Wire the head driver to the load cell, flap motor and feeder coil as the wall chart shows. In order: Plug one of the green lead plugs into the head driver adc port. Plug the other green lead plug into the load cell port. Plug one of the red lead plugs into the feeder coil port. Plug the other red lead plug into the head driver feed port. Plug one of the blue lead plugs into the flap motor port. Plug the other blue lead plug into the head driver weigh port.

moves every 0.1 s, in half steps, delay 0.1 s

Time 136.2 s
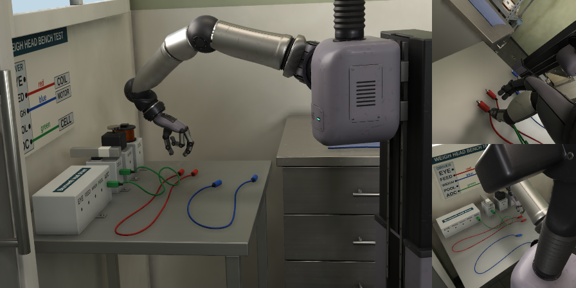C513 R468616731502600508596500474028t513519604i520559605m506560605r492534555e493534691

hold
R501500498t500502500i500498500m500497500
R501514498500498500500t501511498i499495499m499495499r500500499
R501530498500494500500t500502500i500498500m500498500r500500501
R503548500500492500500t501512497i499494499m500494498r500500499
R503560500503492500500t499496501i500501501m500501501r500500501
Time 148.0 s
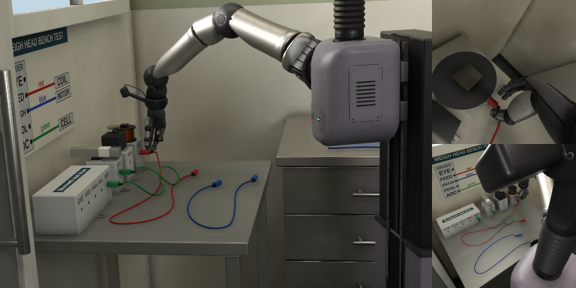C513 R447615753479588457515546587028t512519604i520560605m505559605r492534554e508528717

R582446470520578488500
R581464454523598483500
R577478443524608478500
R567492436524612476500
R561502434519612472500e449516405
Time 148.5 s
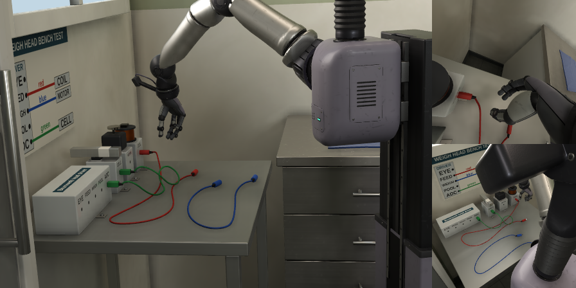C513 R460607748470594482562533571028t512519604i520560606m505559605r492534555e508514703

R558510431516612469500e453532430
R558514431511612466500
R557524430507610465500
R555532432501606466500
R548538441499590472500
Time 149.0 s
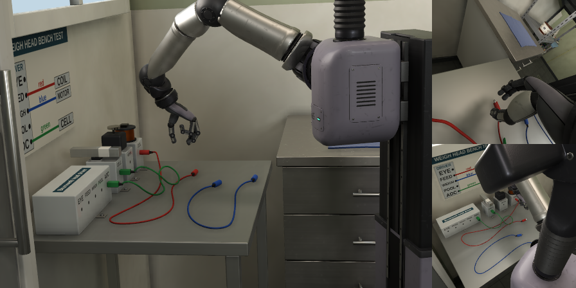C513 R471609737485599507597514518028t512519604i520560606m505559605r492534555e499518689

R538534454496570479500
R525524471497544488500
hold
R508504493
hold
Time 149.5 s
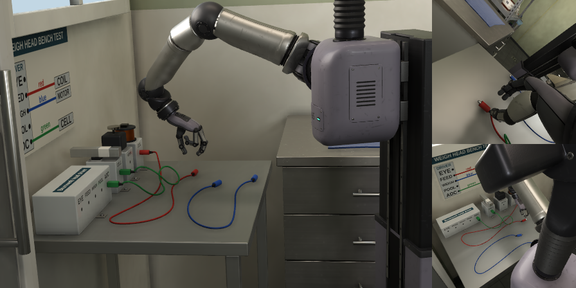C513 R478615729502600509597500474028t512519604i520560606m505559605r492534555e495526690

hold
hold
R501514498500496500500t501502500i500497499m500498500
R501530498503494500500t501510498i499494498m500496499
R503550500503490500500t500502501i500498500m500498501
R503560500503490500500t501511497i499495499m500495498r500500499
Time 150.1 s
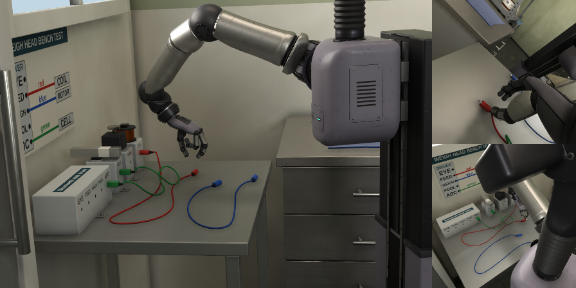C513 R478618729503600509597500475019t513524603i519556604m505557604r492534555e495527690

R501560498503492500500t500498501i500502501m500501501r500500501
R502554497t500496501r500500501
R502542497m500502501
R504528498i501501500
R503514500
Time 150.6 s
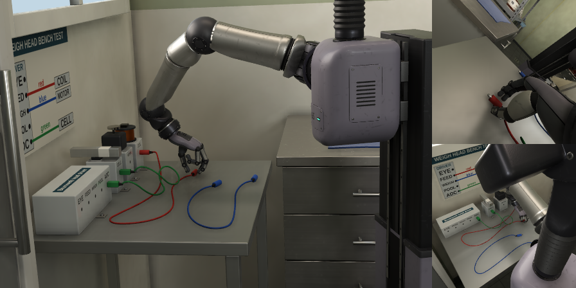C513 R478629729503599510598500479022t513522605i519557605m505557605r492534556e492534689

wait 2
R501500498
hold
Rm500501501
Rt500506500i500496500m500497501
Ri500495500m500496501
R501502498t500506500i500495500m500495500
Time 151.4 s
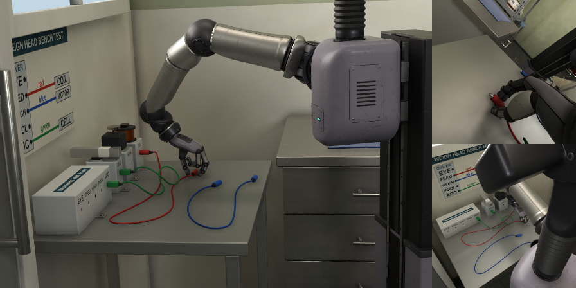C513 R478630729503599510598500479019t513524605i520555605m505556605r492534556e492536690

R501502498t500506500i500495500m500494500
Rt500505500i500495500m500495500
Rt500502499i499499500m500499500
Rt501512496i499496498m500496498r500500498
Rt502521491i498492496m499492496
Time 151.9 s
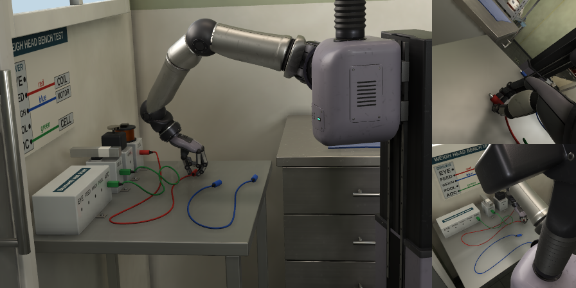C513 R479630729503599510598500479011t513528605i520551606m505551605r492534556e492536690

R501500498t503526488i498488495m499489495r500500497
R501492498
R501480498t503524489r500500498
R501456498500494503500i498487495m500488494r500500498
R502428497500488503500r500500498
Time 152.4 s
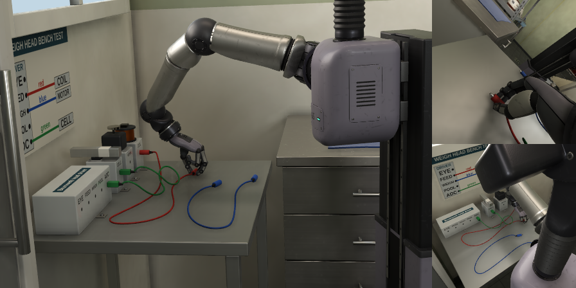C513 R478629729502599510598500479008t513530604i520551605m505551605r492534552e492535690

R502400494501476508500
R501382486501464511500r500500498
R491386453501448516500
R481404414499436517500
R467436376498432519500r500501498
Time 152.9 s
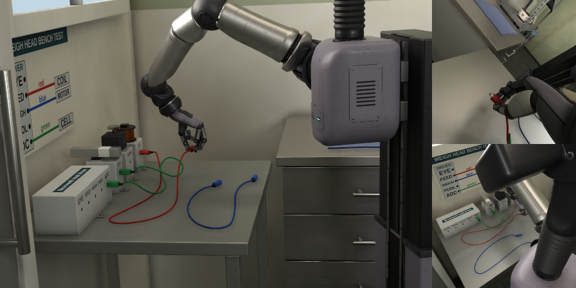C513 R477610726494599510600506499008t513530604i521551605m506551605r492534549e497520683

R460464353498432519500
R454486340495434519500e545458403
R452496336494434518500e543468415
R452498334491434518500r500501499
R452500334489436517500
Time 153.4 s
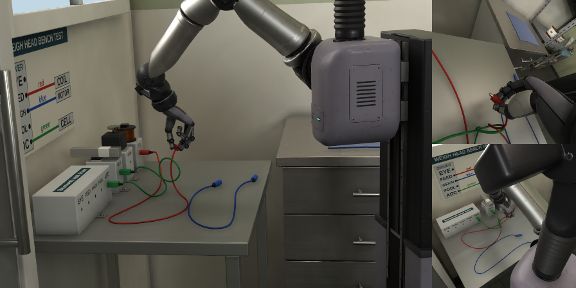C513 R470604701480598503591518538008t513530604i521551605m506551605r492535548e506508663

R453500332488436516500
R452500334486436515500
R452500334485434513500e517498468
R451500335483434512500e508502481
R447502337483434512500e497508488
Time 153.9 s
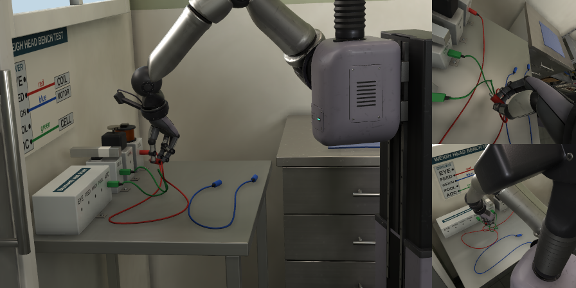C513 R459605666472595483561531573008t513530604i521551605m506551605r492536547e512506650

R440508342481436511500e481520498
R429526364483438509500e458542505
R415546394482444507500
R409564437486454505500
R413572475489466504500
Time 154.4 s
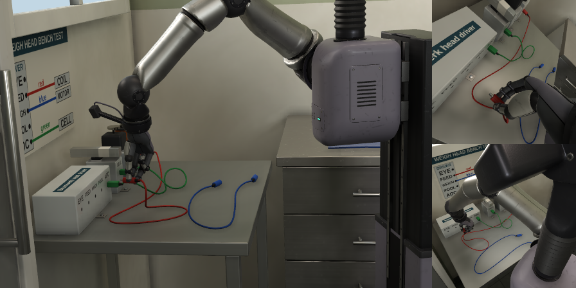C513 R446609639479590462526542587008t513530604i521551605m506551605r492536547e508511650

R431562497492476504500
R449546506
R472526506496492502500
hold
hold
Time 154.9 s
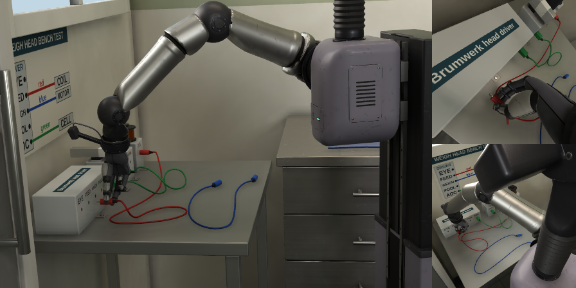C513 R434619637483588455513547587008t513530604i521551605m506551605r492536547e498524653

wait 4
R503500500
hold
hold
hold
R503498500
hold
hold
hold
R497498500502500501500
R492496501502500504500
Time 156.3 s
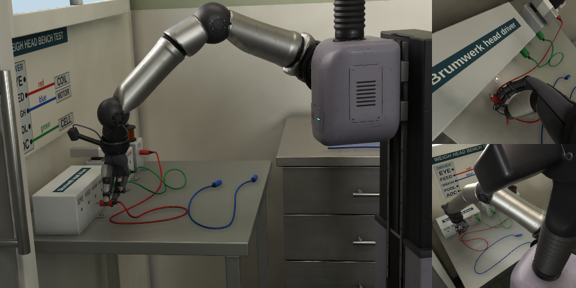C513 R434619637483588455513547587008t513530604i521551605m506551605r492536547e497525653

R487496500502500507500
R484496501
R484496501501500506500
R484498501
R484498501
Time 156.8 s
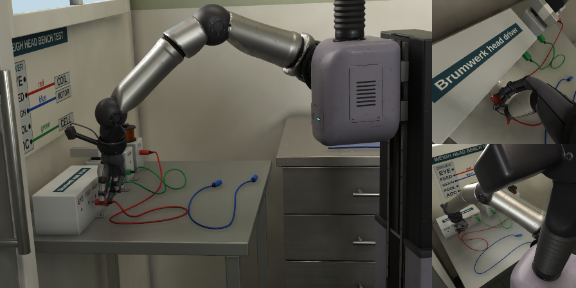C513 R431619638480588456511547588008t513530604i521551605m506551605r492536547e497526653

R486498502500502500500
R487498500501504498500
R490496500500506497500
R491496498
hold
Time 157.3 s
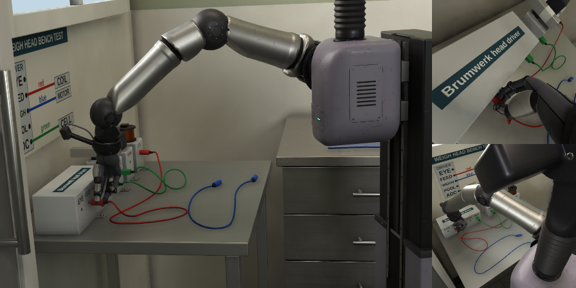C513 R429619638480588456513546588008t512530604i521551605m506551605r492536547e496528653

hold
R496498499t505523490i497488496r500501500
hold
hold
hold
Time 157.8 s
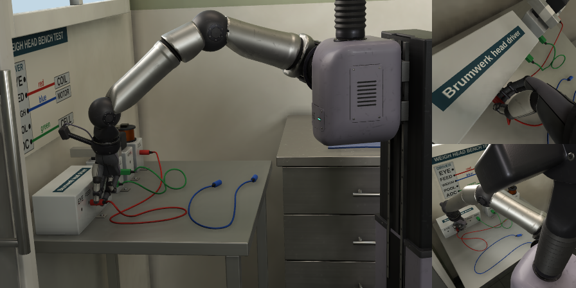C513 R429619638480588456514547587008t513530604i519551605m506551605r492537547e496529653

Rt506533481i498482492m499483490
R494498501t507538475i497479490m498480488
R492498501500502500500t507540474i496478489m500479487
R487498500500504500500m501479488
R483498499500506497500
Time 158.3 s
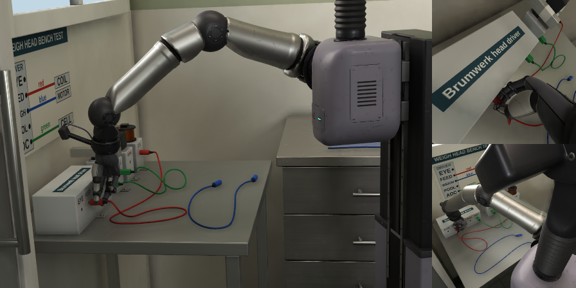C513 R428619638480588456515547587007t512531604i519550605m505551604r492537547e496529653

R480498500500506497500
R478498498500508497500
R478496498
R477496497498508499500
R475496496
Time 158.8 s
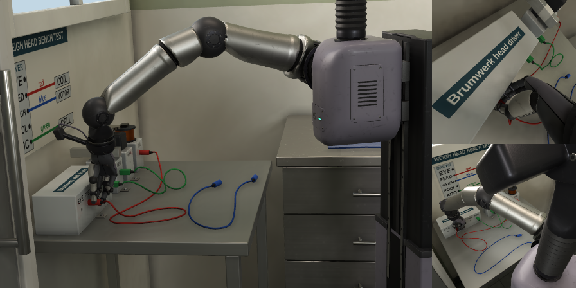C513 R427619638481588457520546587007t510531604i518551605m504551605r492537547e494533653

hold
R478496496499502502500
hold
hold
hold
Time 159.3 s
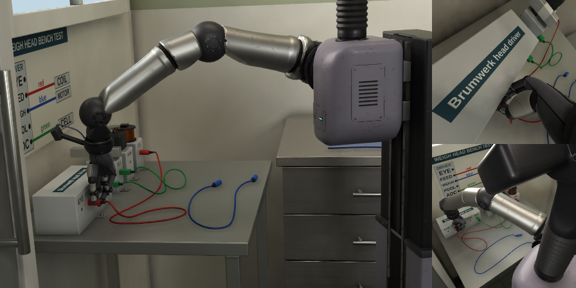C513 R426619638481589457523546586007t508532603i518551605m504552605r492537547e493535654

hold
R490496497501494508500
R498498499501488511500
R507498501500484513500
R512500501501482511500
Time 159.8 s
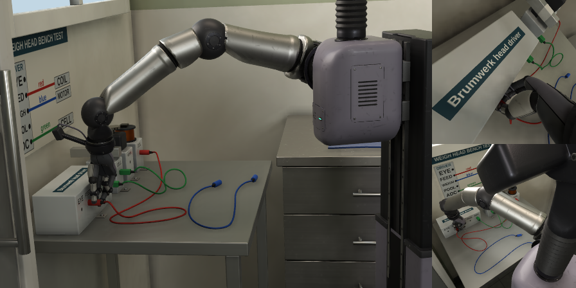C513 R427619638480588457519546587007t509532604i518551605m504552605r492537547e494534653

R510500500
Rt508539473m500479488
hold
hold
hold
R506498499t504532482i499483493m500484492
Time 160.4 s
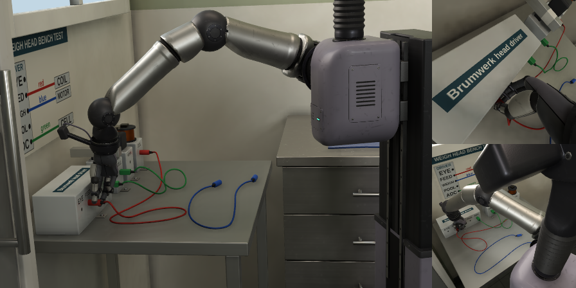C513 R427619638479588456511546588007t511531604i518551605m504551605r492537547e496529653

R504496501t501512496i500494498m500494498
Rt500499500i499501500m499500500
R503494502t500498500i498502500m499502500
Rt500498500i499503500m499503500
R503492502t500497499i499504499m500504499
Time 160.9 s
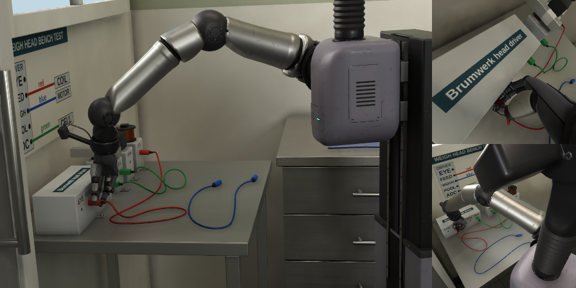C513 R427619638480588456511546588012t512528604i519553605m504553606r492537547e496529653

R506486505t500490500i500507500m500507500r500499504
R514476508500502500500t501491500i501504500m501504500r500497505
R533458510503510500500t501494500i501502500r500498506
R556442513506522499500r500499504e536432495
R585438528511542496500i501501500r500500503
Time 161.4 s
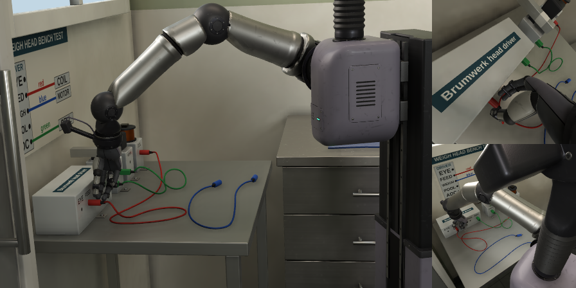C513 R430615640479588457514546588027t512519604i519558605m505559606r492534553e497525653

R613444547516558492500r500500502
R629462572519572489500
R639478592518578486500
R640492606518580483500
R641500612516580482500e538458507
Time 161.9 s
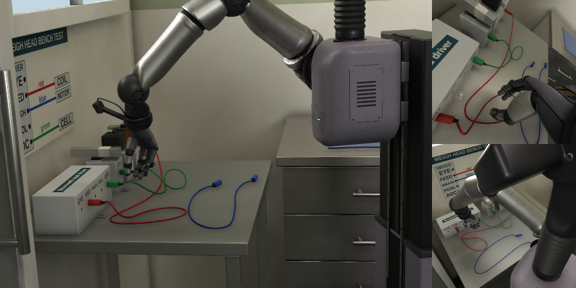C513 R448607649471592474545537581027t513519604i520559605m505559606r492534555e508510650

R640504613515580481500e527464518
R640504613513580480500
R640504613512580479500
R640504613510578477500
R638508612506576476500e495490539
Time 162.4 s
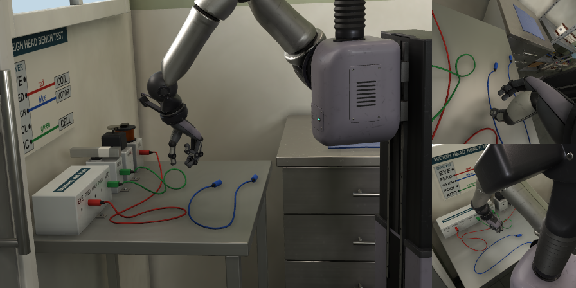C513 R474608672474597497583524550027t513519604i520559605m505559606r492534555e514503653

R635510613506576476500e487498540
R632516610503572477500e475512536
R629522608502568478500e461526533
R623528603499564482500e455532549
R613530595498558483500e452534569
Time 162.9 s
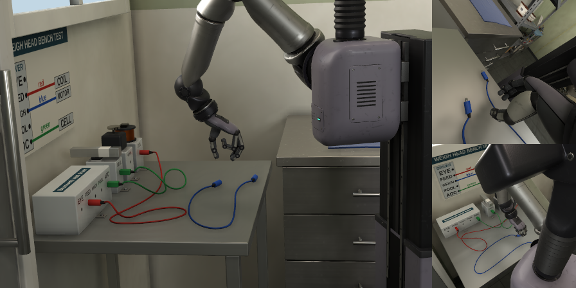C513 R503611696493599509600507500027t513519604i520559605m505559606r492534555e511503660

R594528578498546486500e461530573
R572522558500532490500e473524565
R544512534501520493500e484516541
hold
hold
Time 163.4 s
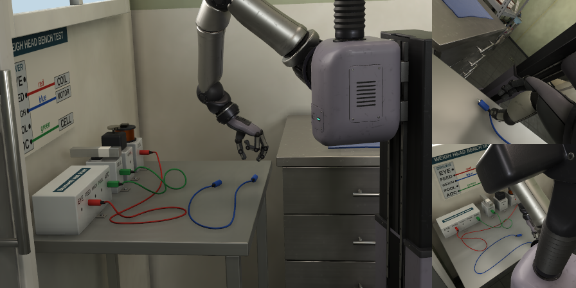C513 R518615709502600508597500474027t513519604i520559605m505559606r492534555e504508672

R503500500
hold
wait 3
R498498496
hold
hold
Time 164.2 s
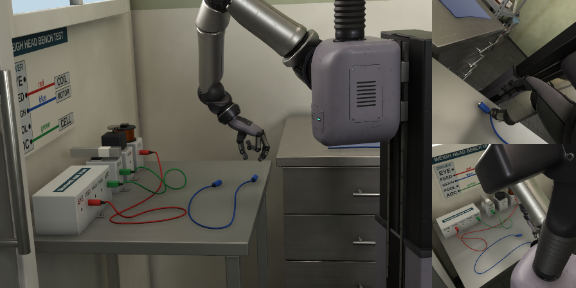C513 R519616710503600508596499473027t513519604i520559605m505559606r492534555e504509673

hold
hold
R502516497502498501500t500503500i500499500m500497499
R502532497502496501500t502517496i499492499m500491497r500500499
R501550498502494501500t501506499i499497500m500496499r500499500
R501560498503492500500t502518494i499490498m500491497r500500499
